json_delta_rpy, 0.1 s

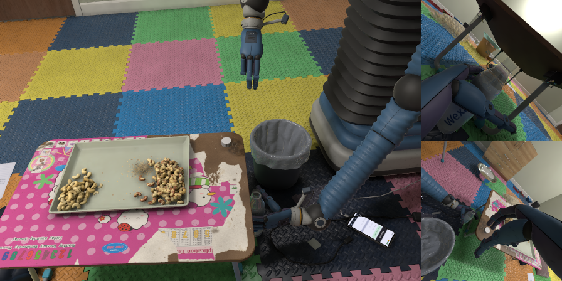R 603 142 476, 1 0 -100, 26 97 1, 62, tips 15 3 143, 24 80 142, 7 80 142, -9 32 71. L 647 354 132, 71 -71 3, -71 -71 -2, 116, tips 16 25 140, 23 -108 142, 6 -108 142, -10 -109 138. Camera 784 1078 1077, -3 -74 -67, -100 8 -5

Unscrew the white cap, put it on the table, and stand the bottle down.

{"left": {"position": {"x": -8.7, "y": 14.9, "z": 0.9}}}
